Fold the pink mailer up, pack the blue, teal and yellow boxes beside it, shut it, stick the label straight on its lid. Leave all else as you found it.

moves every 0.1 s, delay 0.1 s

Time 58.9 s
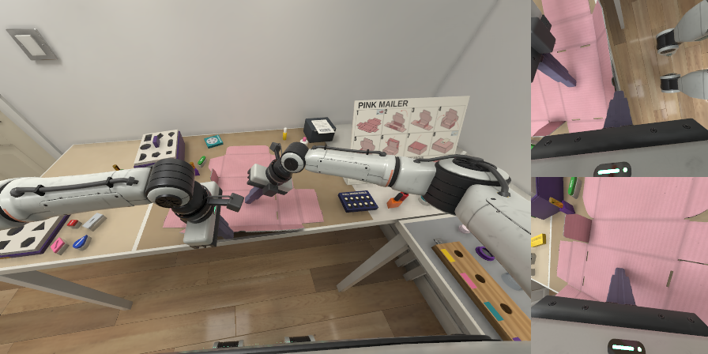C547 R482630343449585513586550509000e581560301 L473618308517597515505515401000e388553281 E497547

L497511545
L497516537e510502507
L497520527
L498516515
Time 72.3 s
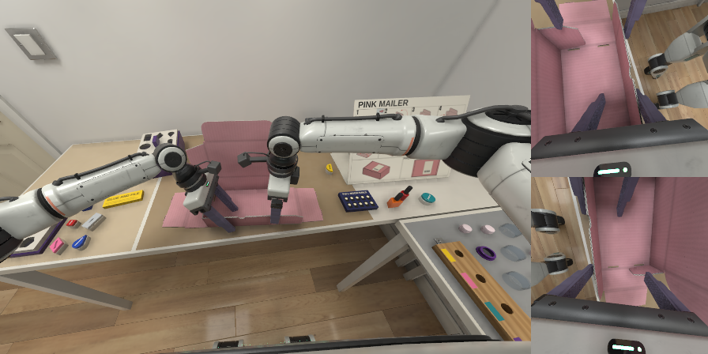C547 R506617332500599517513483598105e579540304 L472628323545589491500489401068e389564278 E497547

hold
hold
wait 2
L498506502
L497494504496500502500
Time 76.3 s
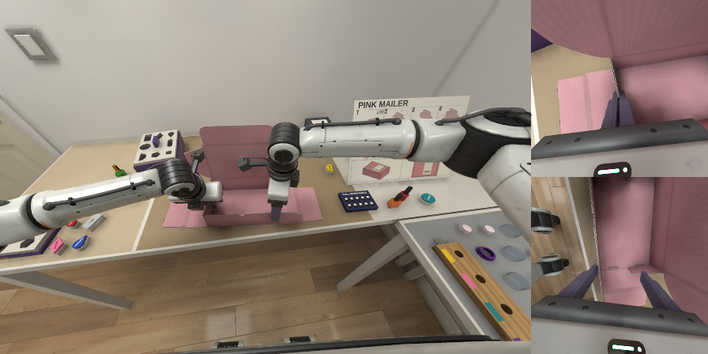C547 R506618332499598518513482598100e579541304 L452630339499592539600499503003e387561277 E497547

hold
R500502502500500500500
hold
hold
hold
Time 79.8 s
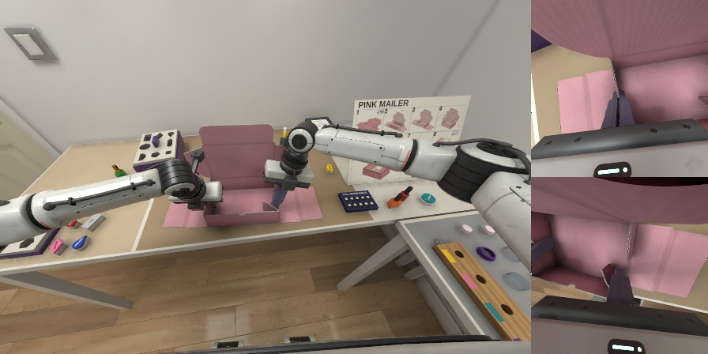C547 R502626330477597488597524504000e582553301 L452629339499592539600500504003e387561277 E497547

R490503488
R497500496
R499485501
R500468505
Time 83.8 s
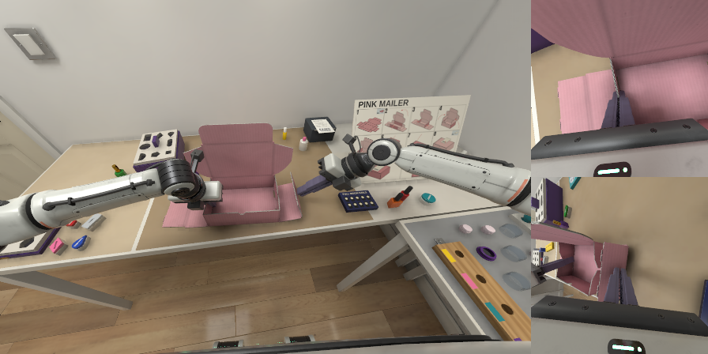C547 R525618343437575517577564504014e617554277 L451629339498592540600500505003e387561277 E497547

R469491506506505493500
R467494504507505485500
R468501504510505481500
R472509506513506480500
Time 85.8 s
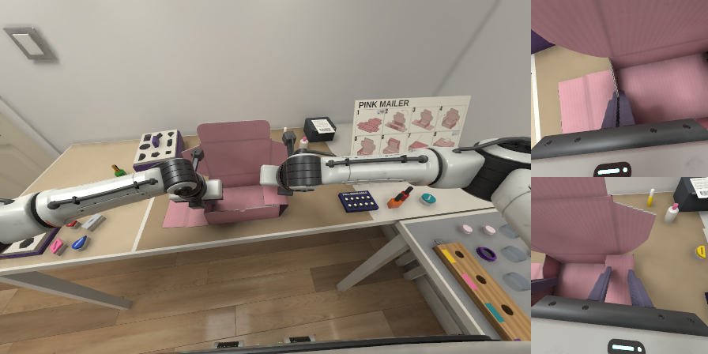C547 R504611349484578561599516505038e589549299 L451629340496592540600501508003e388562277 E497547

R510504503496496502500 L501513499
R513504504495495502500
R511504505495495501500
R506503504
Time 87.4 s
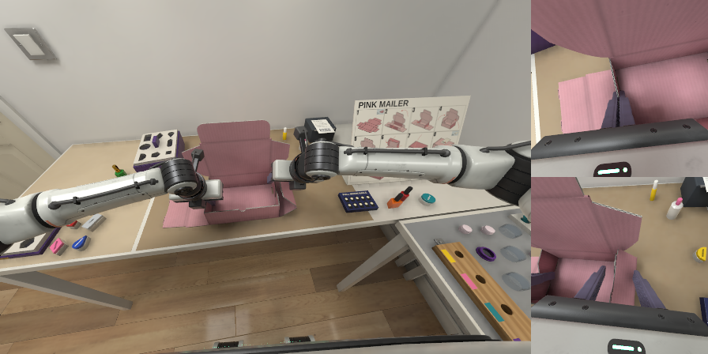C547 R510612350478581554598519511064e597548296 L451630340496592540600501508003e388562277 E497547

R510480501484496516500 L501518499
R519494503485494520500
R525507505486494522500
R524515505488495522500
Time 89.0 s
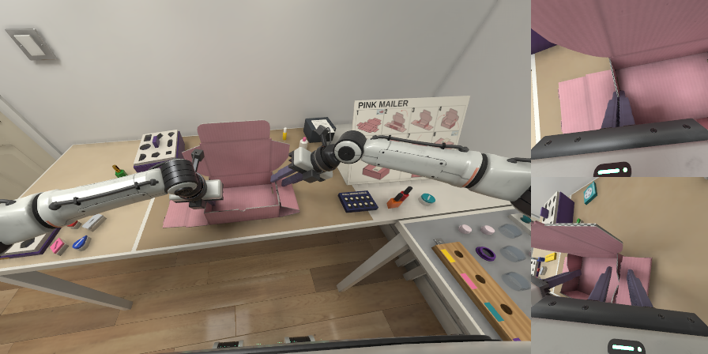C547 R507615353447578532584553510036e604550290 L451630341496591540600501508003e388562278 E497547

R491501504509504489500
hold
hold
hold
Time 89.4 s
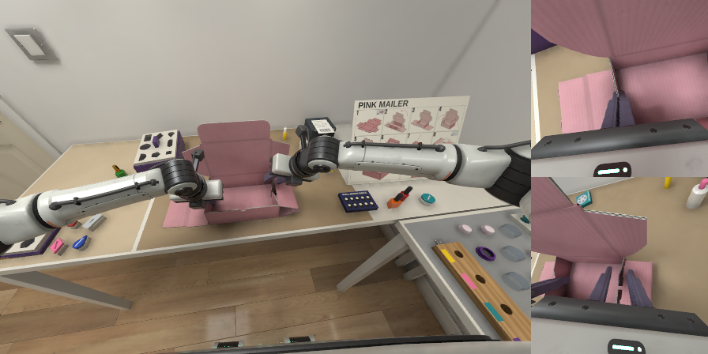C547 R503615354463581547593536511036e597548296 L451630341496591541600501508003e388562278 E497547

R499490499496499504524e505492498
R502476497492497508540e513484494
R511473498489495512540e525488485
R521479498488494515540
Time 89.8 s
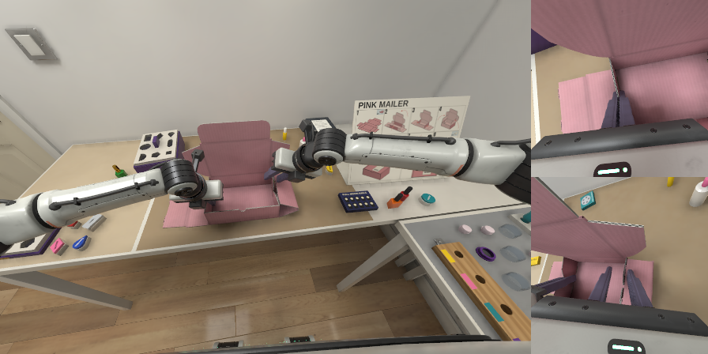C547 R503609352458581541590542511044e600545294 L451630341496591541600501508003e388562278 E497547

R531490499488494518535
R535501501488494520500
R530516502491495518500
R520528502495496515500
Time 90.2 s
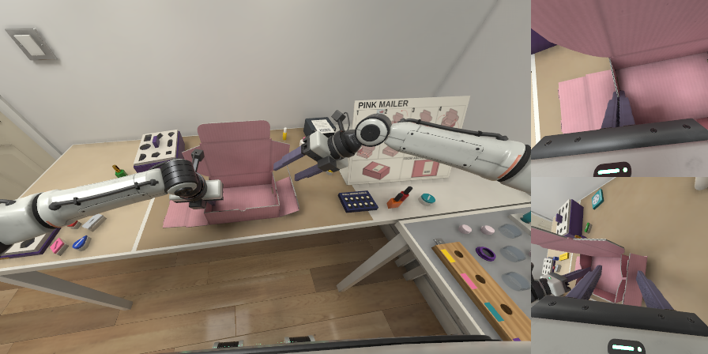C547 R516604351435572523575565509092e613548283 L451630341496591541600501508003e388562278 E497547

R511533501496497511500
R507531501497498508500
R503519501
R500508501500500501500
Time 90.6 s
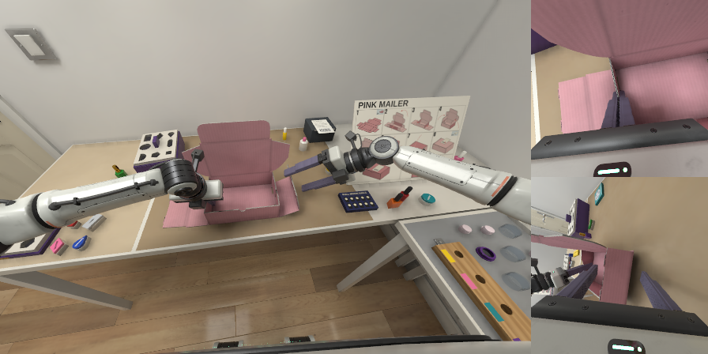C547 R522616351422560515562578507100e614560279 L451630341496591541600501508003e388562277 E497547

R499502502
hold
hold
hold
R488502501
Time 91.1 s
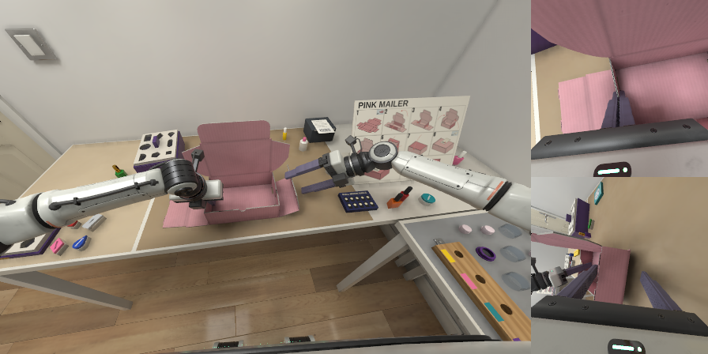C547 R522617351421559516561579508100e614561278 L451630341496591541600501508003e388562278 E497547

R476502500 L501519499
R472501499
R475499501e491497510
R478495503501502500500e494494509
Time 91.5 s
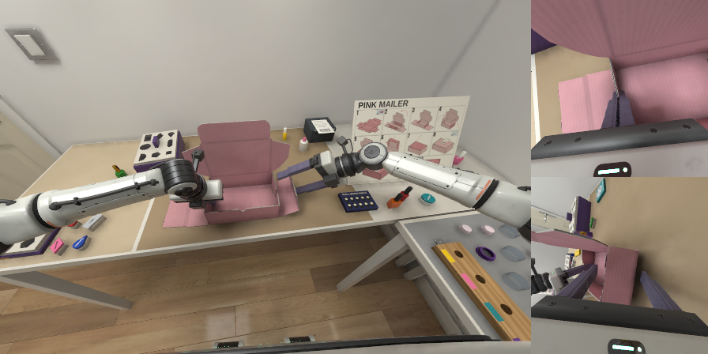C547 R514617350421560515561579508100e611562281 L451630341496591541600501508003e388562278 E497547

R480491504502503500500e497493506
R482489505503504500500
R483489506504505498485
R485494505505505494500
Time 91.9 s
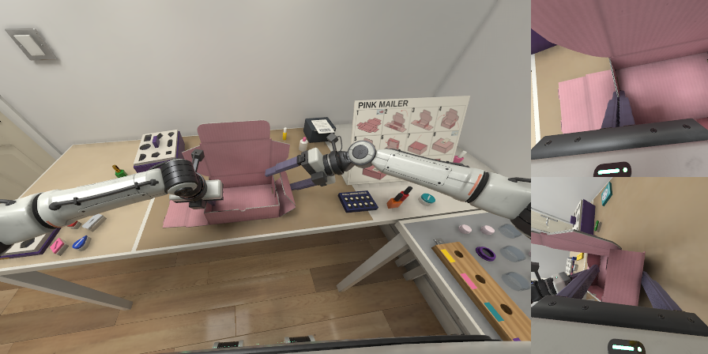C547 R506613351422559521562578507101e609558284 L451630341496591541600501508003e388562278 E497547

R487499505506505489467
R492504505506505486500
R497507504506505485481
R501510504507504484500
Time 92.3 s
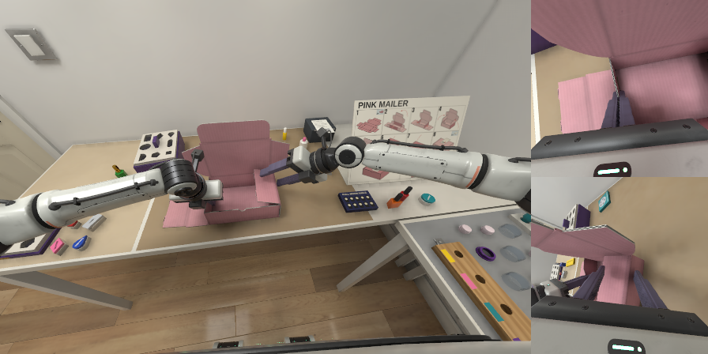C547 R501612353437570533576565509058e604547291 L451630341496591541600501508003e388562277 E497547

R500508503507503485485
R502509504506503484500
R500507504506502485500e483492512
R500506504503501491500e488494508
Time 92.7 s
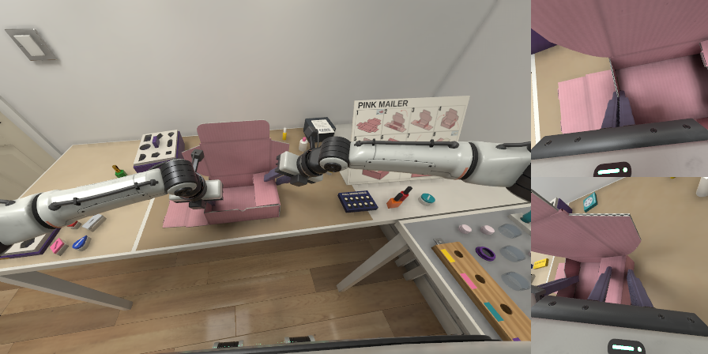C547 R502614353455578543588546510037e600545294 L450630341496591541600501508003e388562278 E497547

R501505503500500497500
hold
hold
hold
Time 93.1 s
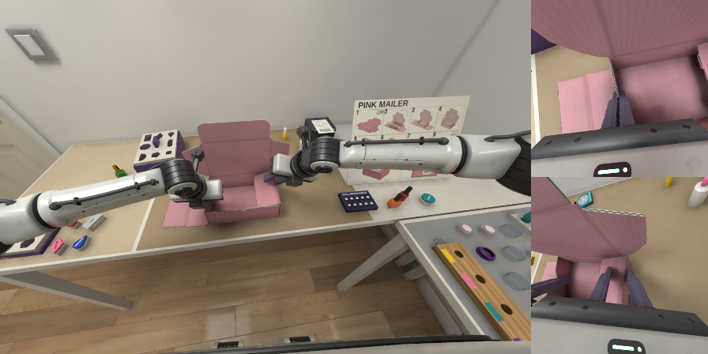C547 R503615354462580546592538511036e597543297 L451630341496591541600501508003e388562278 E497547

hold
hold
hold
hold
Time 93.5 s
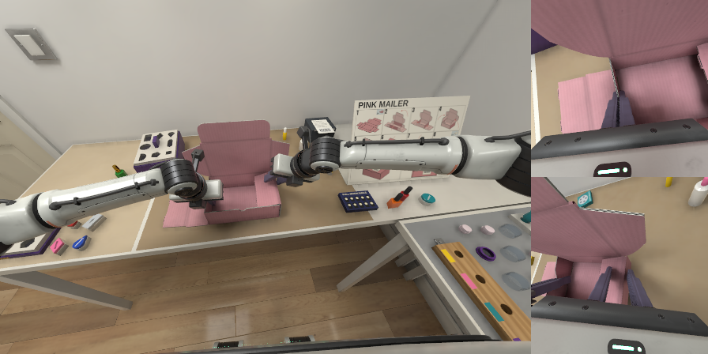C547 R503615354461580546592538511036e597543296 L451630341496591541600501508003e388562278 E497547

R498508505507502491503
R497513510514504483500
R495515515518504482500
R496516519521504484490
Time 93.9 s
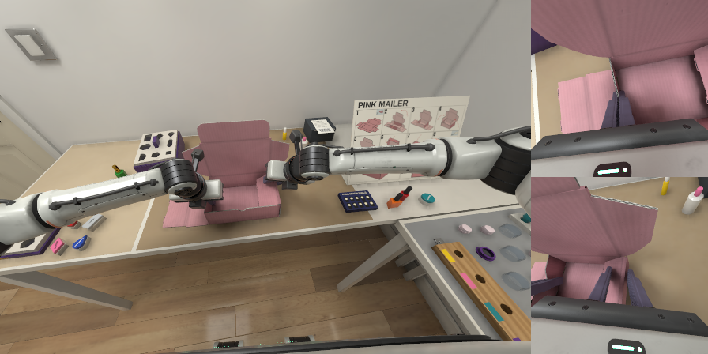C547 R502618356476578558597521512038e587546301 L451630341496591541600501508003e388562278 E497547

R500517519523503487490
R503514516523502491478e479523502
R505509510517501496500e490517499
R505505505510500499474e499510498
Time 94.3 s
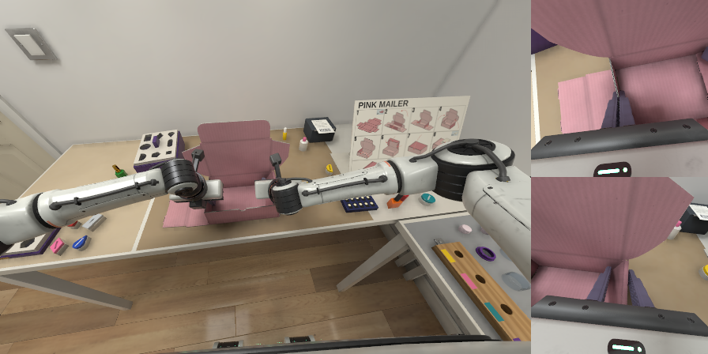C547 R502623361489560579599502512038e578553303 L451630341496591541600501508003e388562278 E497547

R505504504505500500500
R504503503
L500519498
hold
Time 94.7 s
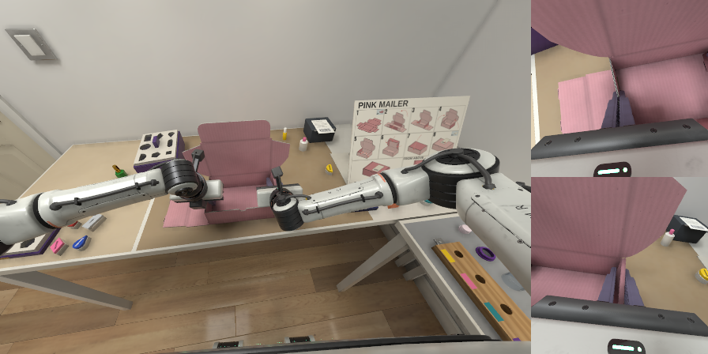C547 R504624362489551585599501513015e579556302 L451630341496591541600501508003e388562278 E497547

hold
R502503503499501499496
hold
hold
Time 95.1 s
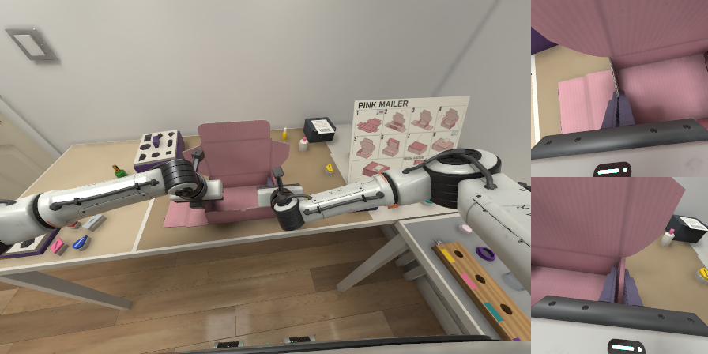C547 R504624362489551585599501513014e579556302 L451630341496591541600501508003e388562278 E497547

R501505503
R501508503
R501511503
R501513503
R501514503
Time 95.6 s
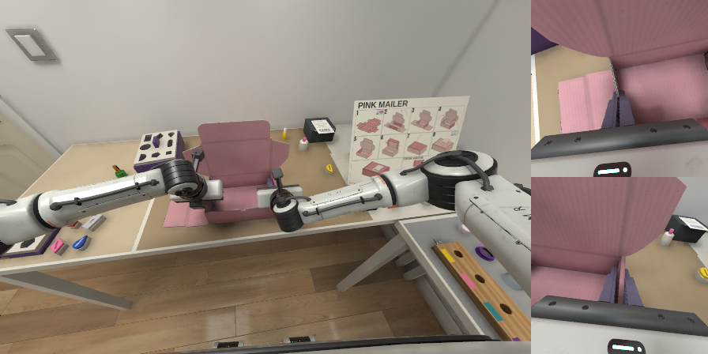C547 R504625362489551585599501512014e578557302 L451630341496591541600501508003e388562278 E497547

R501516503
R501517503
R501519503
R502520503
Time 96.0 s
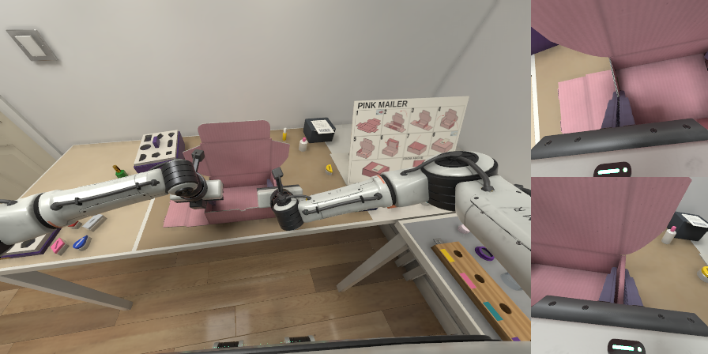C547 R503626362489553584599501513014e578558302 L451630341496591541600501508003e388562278 E497547

R502521503
R502522503
hold
R502522503
hold
R502522503
hold
R502523503
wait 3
R502519503502501499492
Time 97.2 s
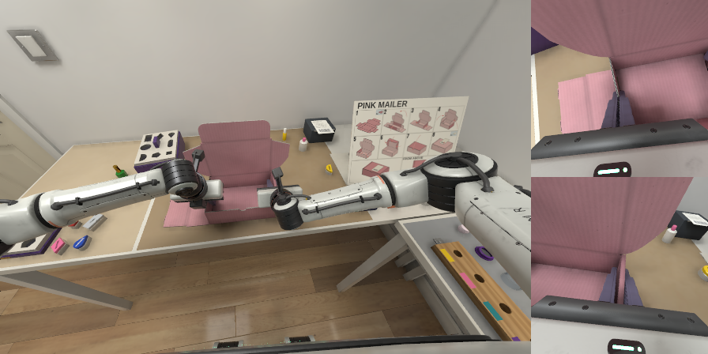C547 R503626362489553584599501513014e578558302 L451630342496591541600501508003e388562279 E497547

R502515504
R501510504
R501507504
R501504504
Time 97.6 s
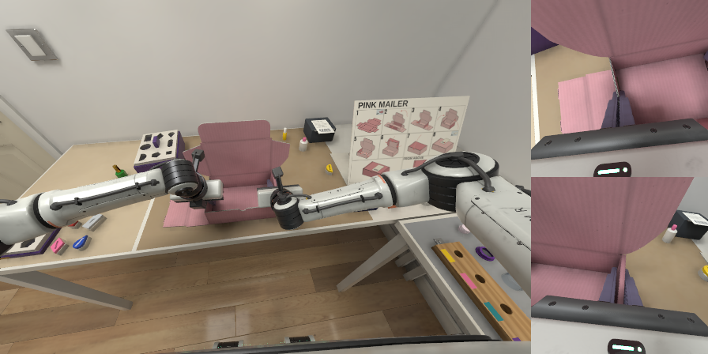C547 R504626362489554583599501513013e579558302 L451630341496591541600501508003e388562278 E497547

R500503503
R500502503
hold
R499502503503500500496
hold
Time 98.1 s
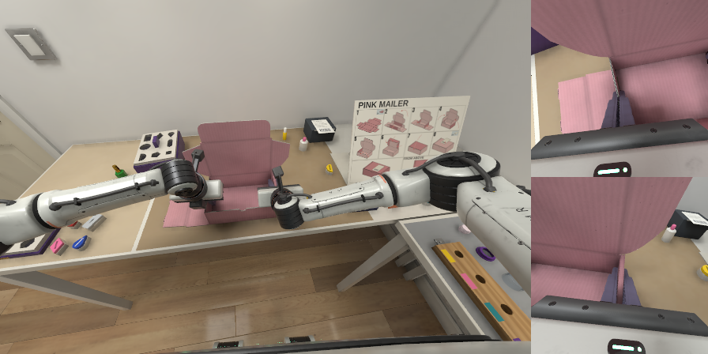C547 R504626362489554583599501512009e579558301 L451630341496591541600501508003e388562278 E497547

hold
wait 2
R499503503503500501506
R499506503
R499509503
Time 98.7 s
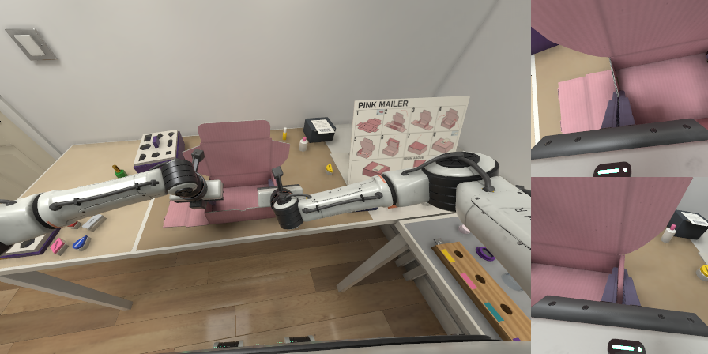C547 R504626362490554583599500512009e579558301 L451630341496591541600501508003e388562278 E497547

R499512503
R499515503
R499518503
R499520503503500500506
